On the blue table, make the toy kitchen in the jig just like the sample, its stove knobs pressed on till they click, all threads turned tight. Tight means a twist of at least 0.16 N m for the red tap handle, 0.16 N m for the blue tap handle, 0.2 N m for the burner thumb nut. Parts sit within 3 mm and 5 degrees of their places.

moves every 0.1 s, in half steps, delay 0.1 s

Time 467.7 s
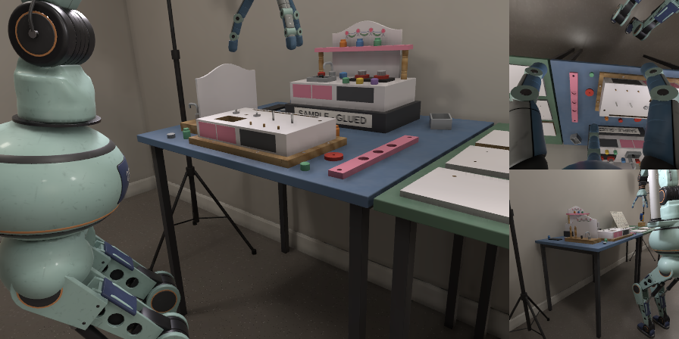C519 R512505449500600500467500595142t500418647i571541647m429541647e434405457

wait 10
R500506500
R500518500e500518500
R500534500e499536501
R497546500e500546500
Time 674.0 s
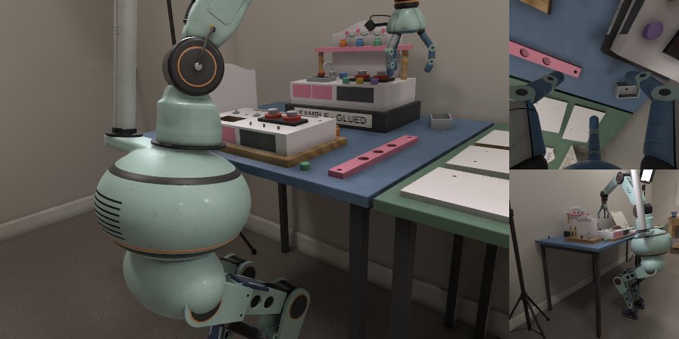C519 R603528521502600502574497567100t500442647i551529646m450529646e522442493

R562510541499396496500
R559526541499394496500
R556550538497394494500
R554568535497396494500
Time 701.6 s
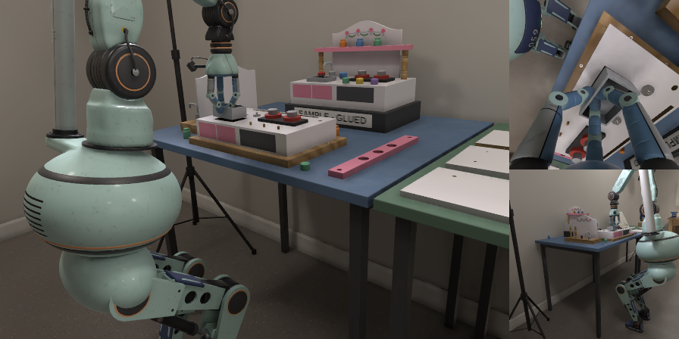C519 R477548525494600497571507570000t500491647i506505645m495505645e438422486

R501504499
hold
R503500500
R503502500
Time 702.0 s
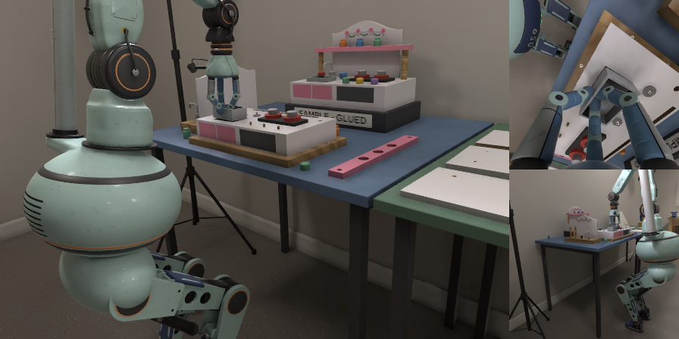C519 R477549525494600497571507570000t500491647i506505645m495505645e438422487

R501504499500500497500i487483487m511483488
R500506500500500494500
R497506500502500493500
R496508501502500493500
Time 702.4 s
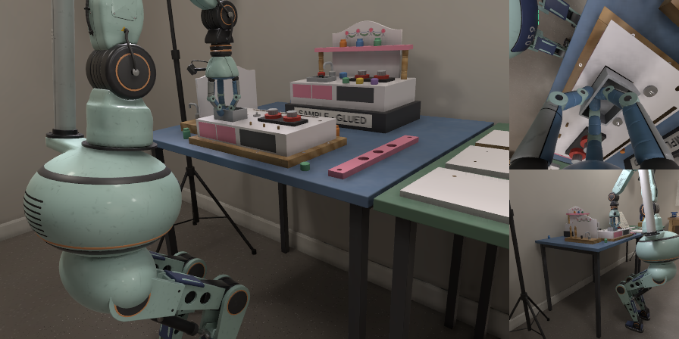C519 R477550525496600497571505570000t500491647i506504645m495504645e439422487

R494510500502500493500
R497510500
R500510500m510483489
R500510500
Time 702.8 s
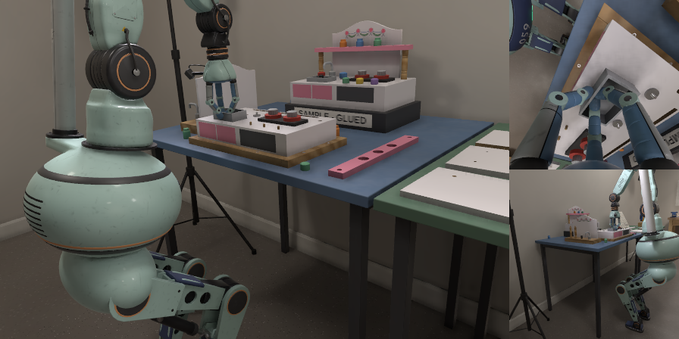C519 R477552525500600498571501570000t500491647i506504645m495504645e438422486

R500508500
R500506500
R500500500i488482488
hold
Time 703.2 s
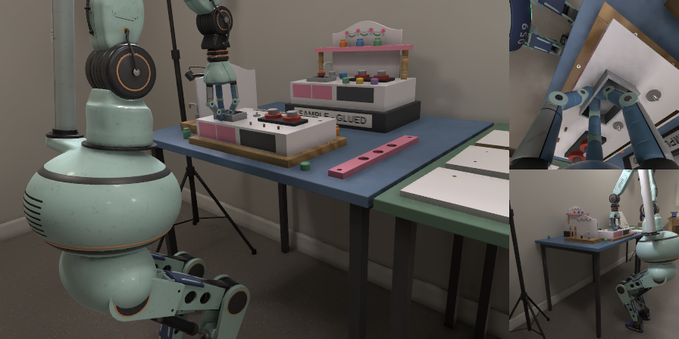C519 R477553525500600498571502570000t500491646i506505645m494504645e439422487

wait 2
Rm509483490
hold
Rt500512494i493492495m506493496
Rt500501500i499500500m501500500
R500498500t500498500i502501500m498501500
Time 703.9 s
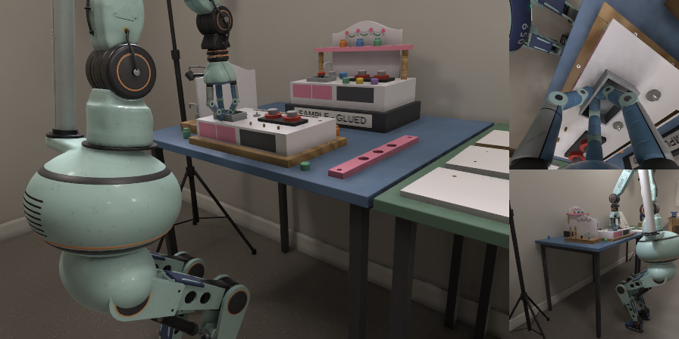C519 R477553525500600498571502570000t500490647i506505645m494504645e439422487

Rt500496500i504501500m496501500
Rt500490499i509503499m491504499
Rt500490499i511504500m489504500
Rt500494500i508503501m492503501
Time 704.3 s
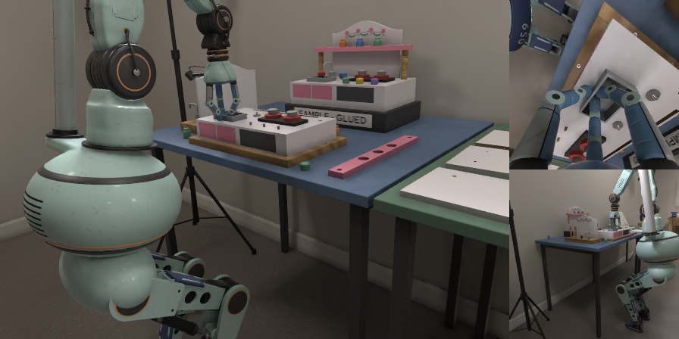C519 R477553525500600498571502570010t500485647i510507645m490507645e439422487

Rt500499500i504502501
hold
hold
R500494500
R500486500
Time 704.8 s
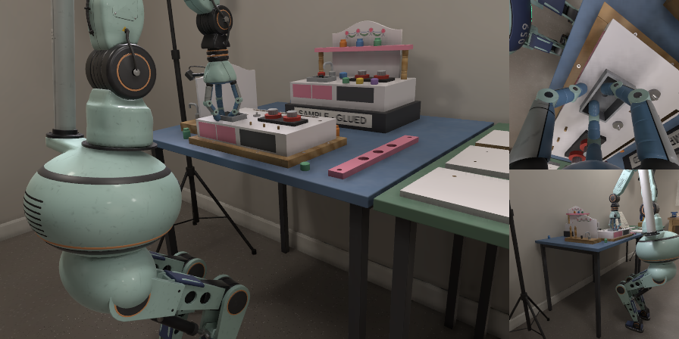C519 R477553525500600498571501570024t500480646i518510646m483510646e439422487

R500478500
R500474500
R500476500
R500478500
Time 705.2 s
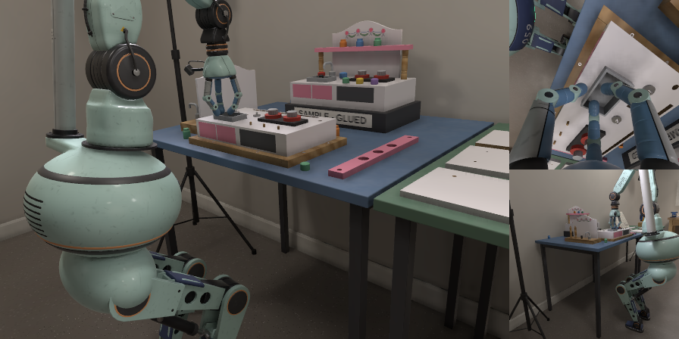C519 R477549525500600498571501570024t500480646i518510646m483510646e436421484

R500486500
hold
hold
hold
hold
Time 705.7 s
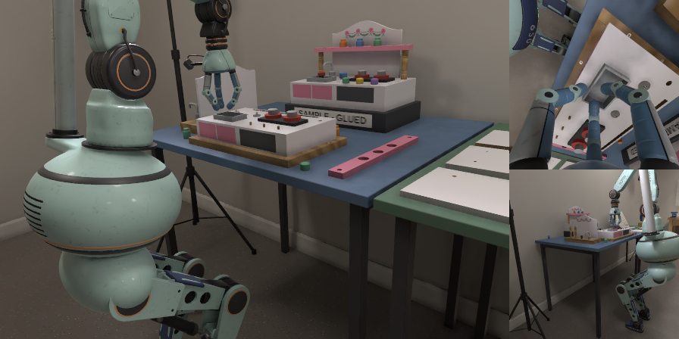C519 R477545525500600498571501570024t500480646i518510646m483510646e434421482

R518496508t500493500i506504500m494504500
R542490519
R566484531
R586480541
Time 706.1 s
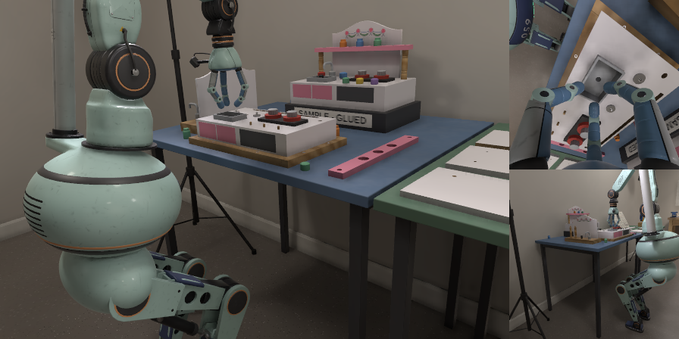C519 R483544528500600498571502570035t500474647i522513646m478513646e436421484

R600484544
R605488547501502499500
R607498546
R608510545
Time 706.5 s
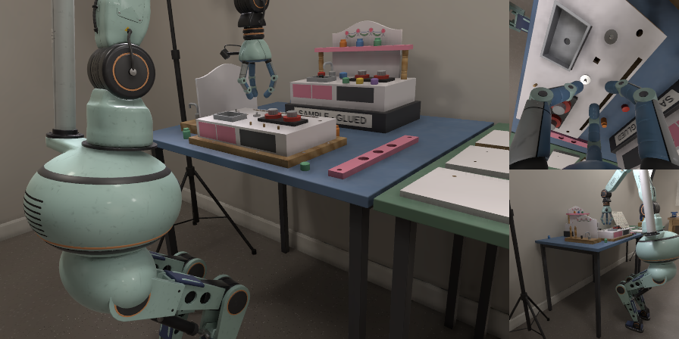C519 R505541538499600498572502570038t500473646i524514646m477514646e448425495

R604530543501500499500
R599546540
R593562534
R585570531
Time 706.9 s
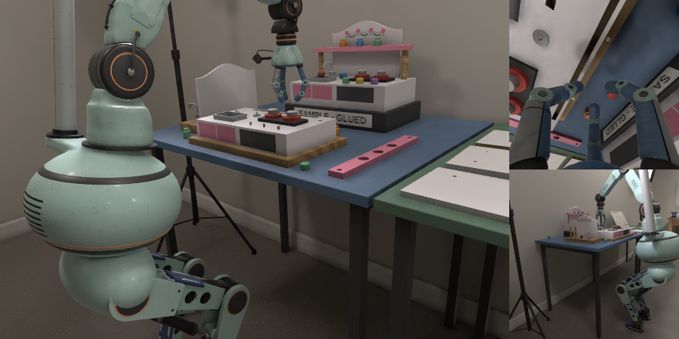C519 R527548547499600498572502570038t500473646i524514646m477514646e466435506

R574566528
R561556523
R542544516503502497500
R525532510
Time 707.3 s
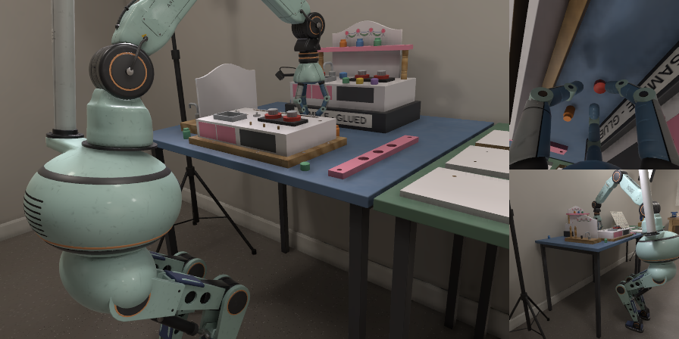C519 R542562552499600499572502569038t500473646i524514646m477514646e481448514

R513520505
R504510502
R500506500
hold
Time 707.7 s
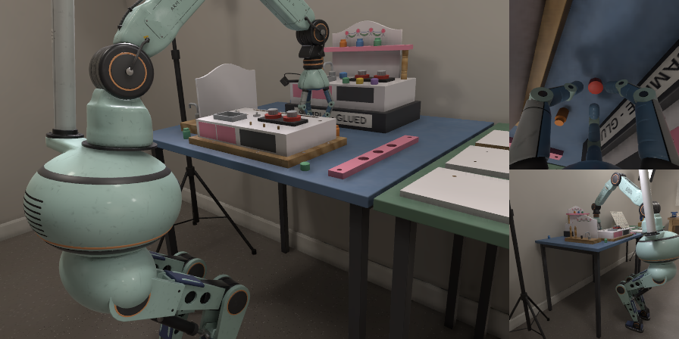C519 R545565553500600500572500569038t500473646i524514646m477514646e484452516

R500504500
hold
hold
hold
R499512501500498500500
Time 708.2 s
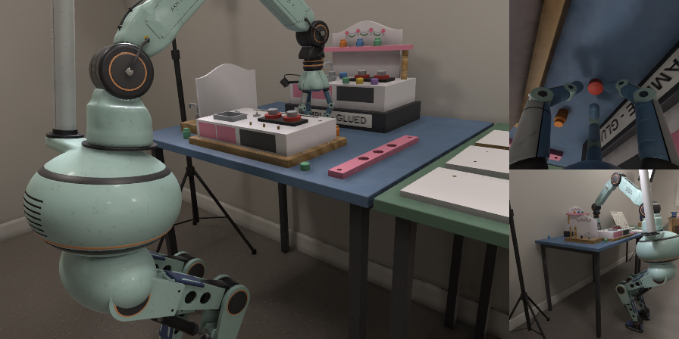C519 R545566553500600500572500569038t500473646i524514646m477514646e484452516

R498526504
R501528504
R501522501
R500514500
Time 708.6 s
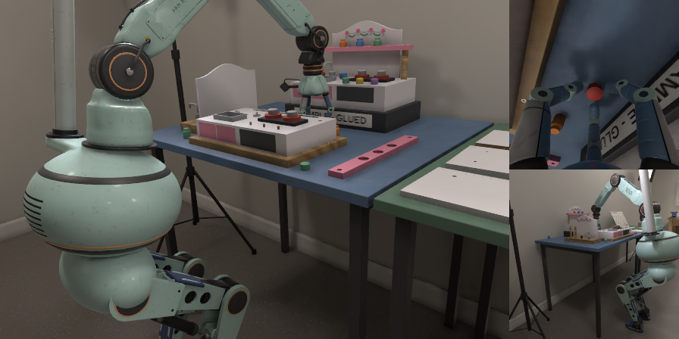C519 R545570553500600500572500570038t500473646i524514646m477514646e486455517

hold
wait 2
Rt500505500i497498500m503498500
hold
Rt500505500m503498500
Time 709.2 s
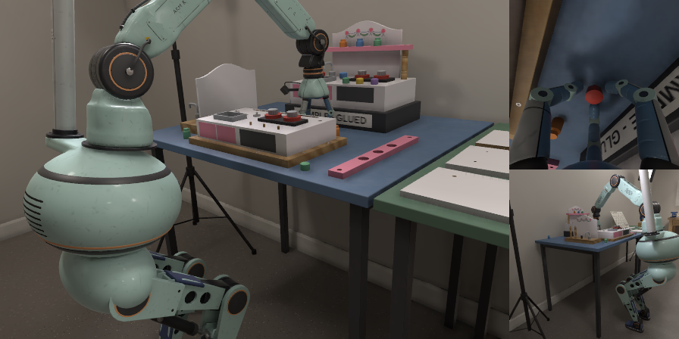C519 R545572553500600500572500570037t500474646i523514646m477513646e486455517

Rt500505500i497498500m504498500
Rt500505500i497498500
Rt500505500i497498500m504498500
Rt500505500i497498500m504498500
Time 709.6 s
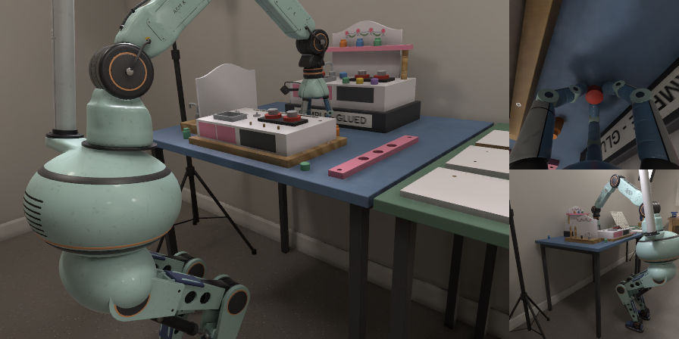C519 R545572553500600500572500570026t500481647i519511646m481511646e486455517

Rt500501500i499500500m500499500
Rt500507497i491495496m509494496
Rt500514493i482490490m518489490
Rt500519489i477486485m523486485
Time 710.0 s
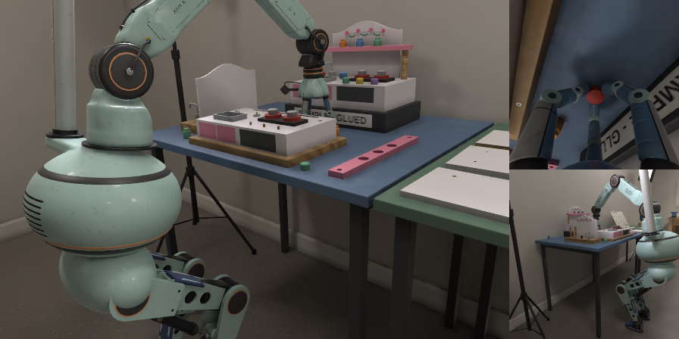C519 R545572553500600500572500570023t500483647i518511646m482510647e486455517

Ri478487486
R497490500500494500500t500517490m522487486
R492470500500484500500
R480456499500462500500
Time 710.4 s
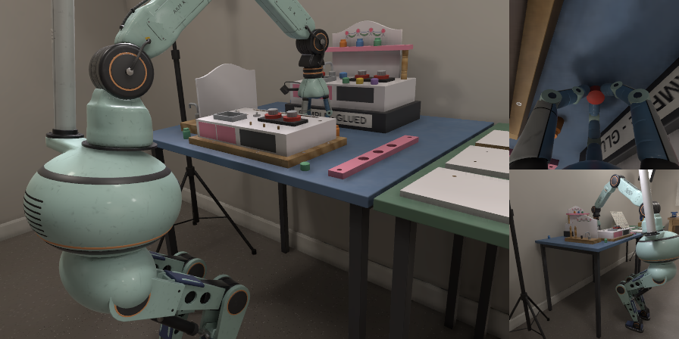C519 R544571553500600500570500571020t500484646i517510645m484510646e486455517

R468450497500434500500t500517491i478488487
R458448495500414500500
R455448495500406500500
R452448495499404501500
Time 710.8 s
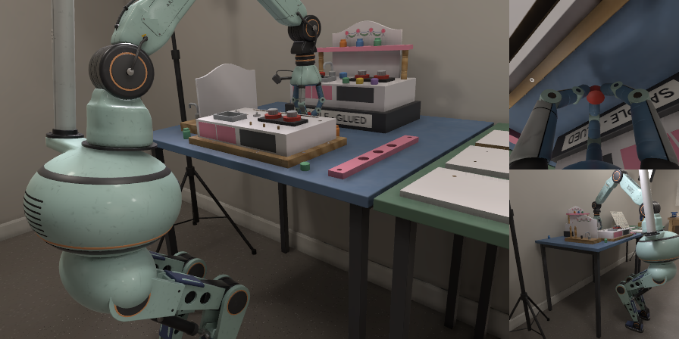C519 R538560553500600500532500595020t500484646i517510645m484510646e478446514

R448448496499400501500
R445456496500402500500
R441462494500400500500
R438470494499402501500
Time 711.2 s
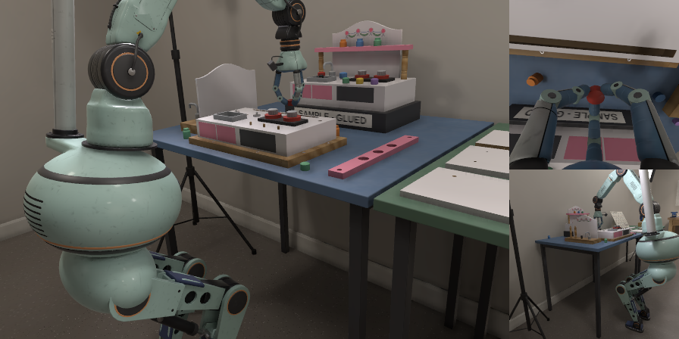C519 R527550552501600500459500591020t500484646i517510645m484510646e468437509

R435474494499402501500
R429480494500400500500
R427484494500400500500
R423490492499400501500
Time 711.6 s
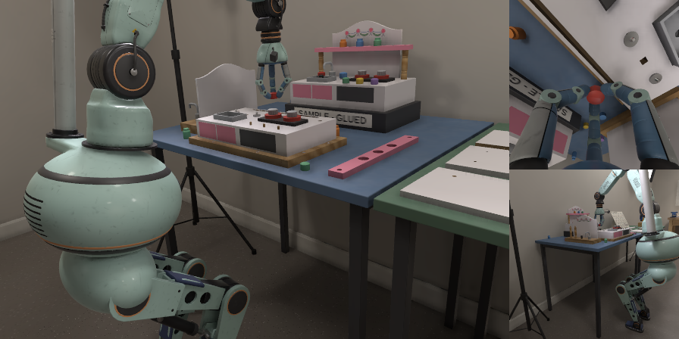C519 R512544551501600501408500539020t500484646i517510645m484510646e458431504

R417496492499402501500
R418502493500410500500
R424508494500424500500
R438512494499440501500
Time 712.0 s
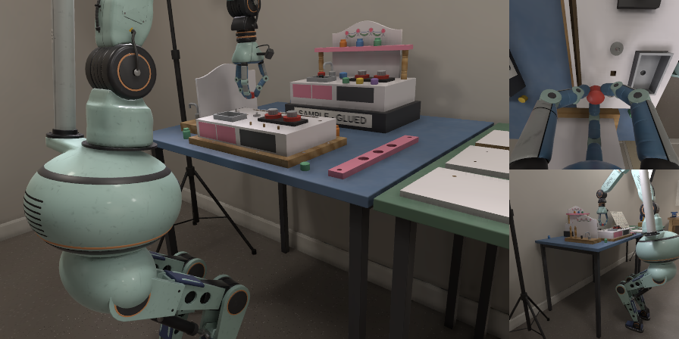C519 R494543549501600500406501467020t500484646i517510645m484510646e448426498

R456514497499458501500
R476516497501476501500
R490516498
R499512499
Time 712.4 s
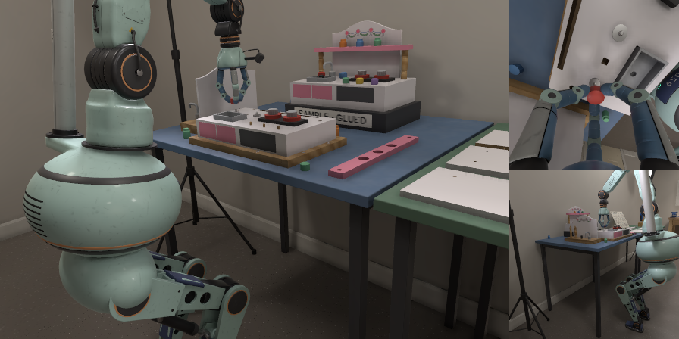C519 R484546548500600500422500437020t500484646i517510645m484510646e446425496

R500508500
R500506500
R501504501
hold
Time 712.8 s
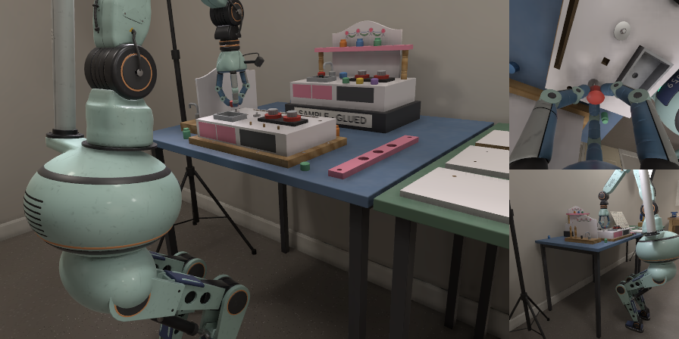C519 R484548548500600501422500437020t500484646i517510645m484510646e446425497

hold
R500500500
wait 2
R501502499
R504506502499500499500
R504508502
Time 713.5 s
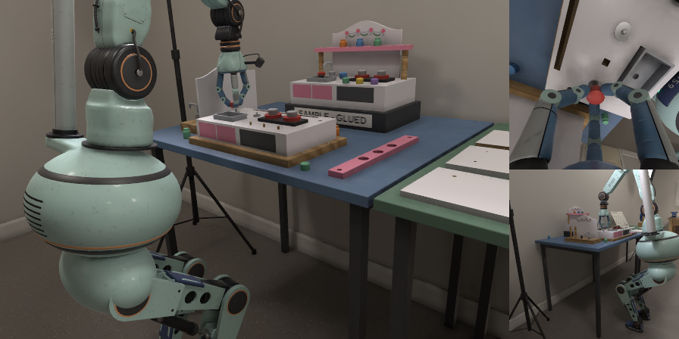C519 R484548548500600500422500437020t500484646i517510645m484510646e447425497

R501506501
R500504500
R500504500
R501504499
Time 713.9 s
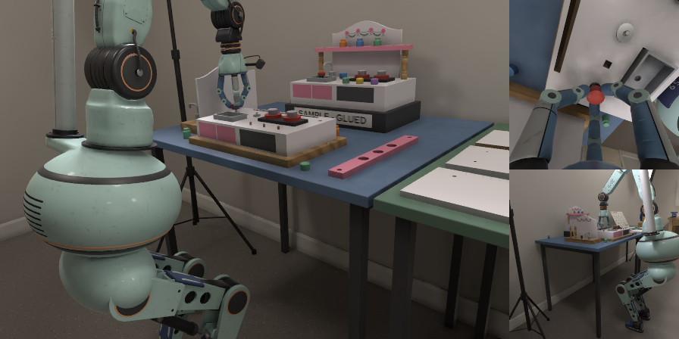C519 R485550549501600500422500437020t500484646i517510645m484510646e447426498

R501504499
R500504500
R500504500
R500500500
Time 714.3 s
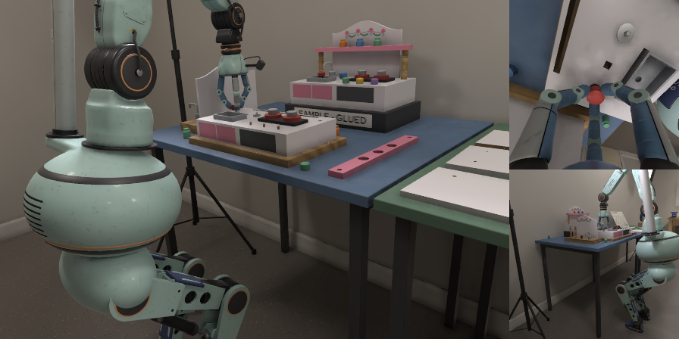C519 R485550549501600500422500437020t500484646i517510645m484510646e448426499

hold
hold
hold
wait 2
R500492500499500501500
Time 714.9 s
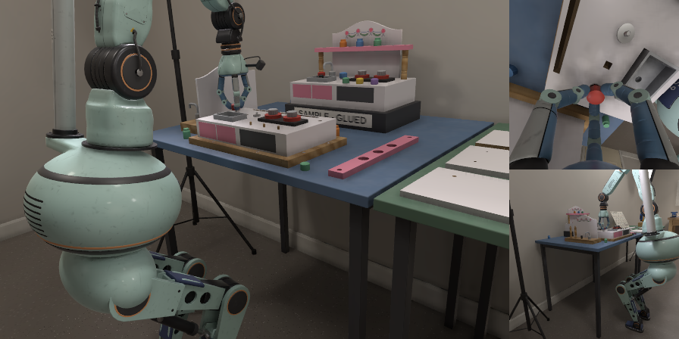C519 R485550549501600500422500437020t500484646i517510645m484510646e448426499

R500486500t500516492m522487485
R500490500
hold
hold
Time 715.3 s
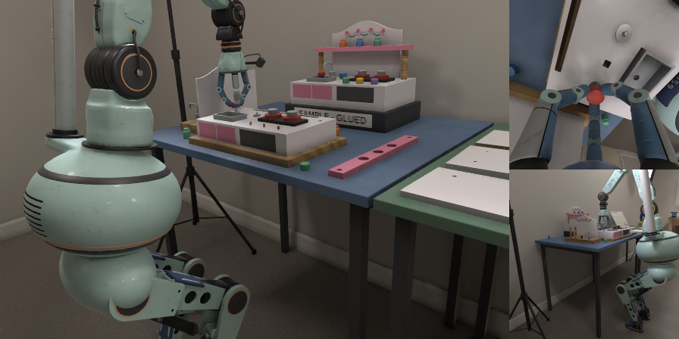C519 R485548549500600499422500437020t500484646i517510645m484510645e447426498

hold
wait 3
R500502500
R497504500499500496500
R497506500500500494500
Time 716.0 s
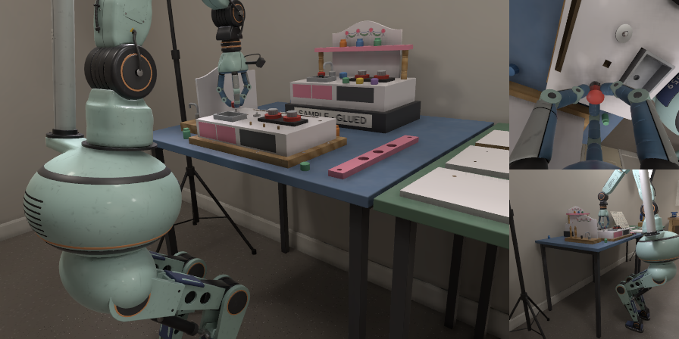C519 R485549549500600499422500437020t500484646i517509645m485510645e447426498

R499506501
R500504500
R500504500
R500504500
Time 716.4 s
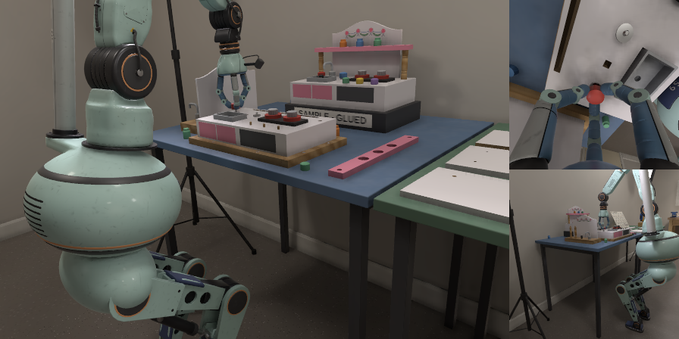C519 R485550549502600499422502437020t500484646i517509645m485510645e447426498

hold
R501504501
hold
R500504500
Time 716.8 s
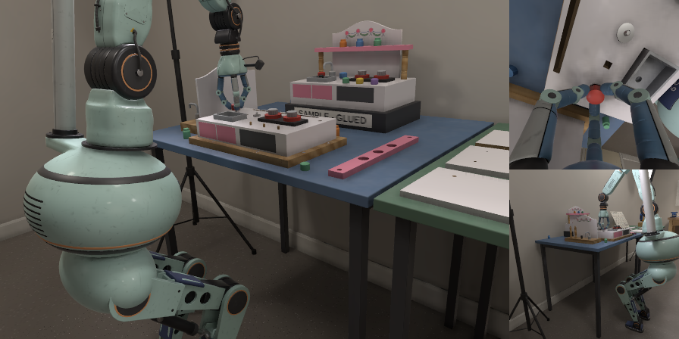C519 R485551549502600499422502437020t500484646i517509645m485510645e448426499

R500506500
R500506500
R500504500
R500500500t500517491i477489487m521487487
hold
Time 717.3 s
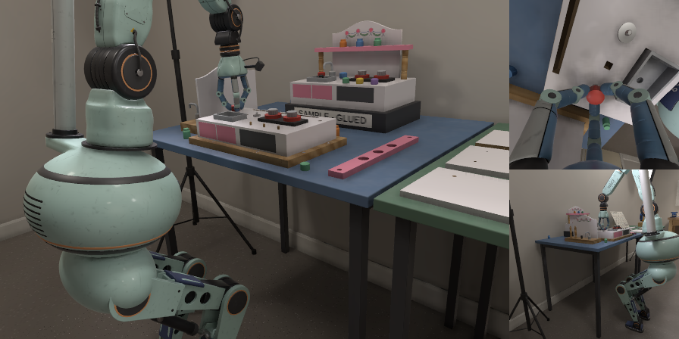C519 R485551549503600500422502437020t500484646i517509645m485510645e448426499

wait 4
R500500500499518499500
R501500499500542500500
R501500499500572500500
R501500499500596500500
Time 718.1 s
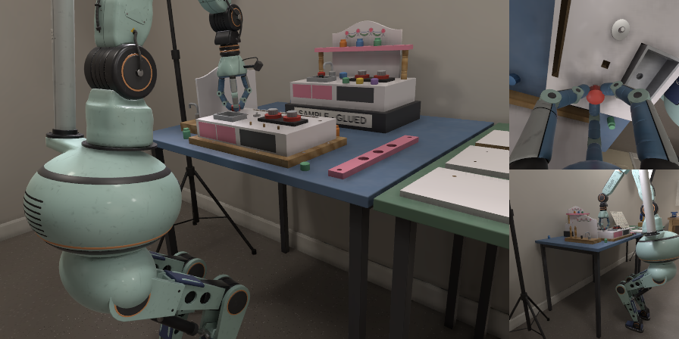C519 R485551549503600499414502449020t500484646i517509645m484510645e448426499

R501502499500606500500
R500500497500608500500
R500500497500610500500
R500502497500612500500
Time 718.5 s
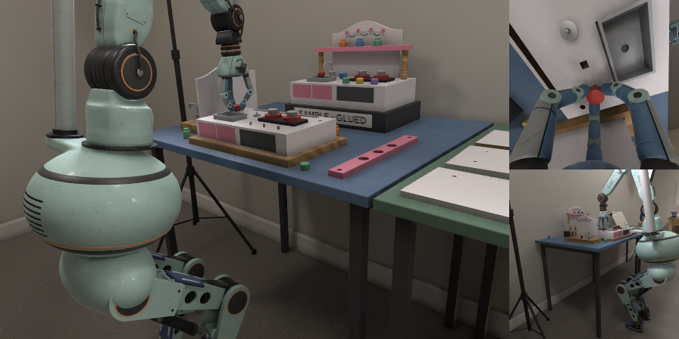C519 R485551548501600497403502523020t500484646i517509645m484510645e448427500

R500500497500610500500
R500500497500608500500
R500500497500608500500
R500500497501610499500t501517491i477490487m520486487
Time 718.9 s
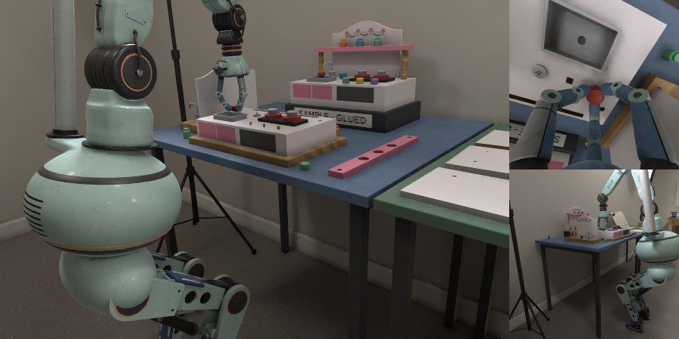C519 R485551548499600497451502587020t500484646i517509645m484510645e449427500

R499500499501608499500
R499500499500608500500
R499500499501610501500
R499500499501608501500
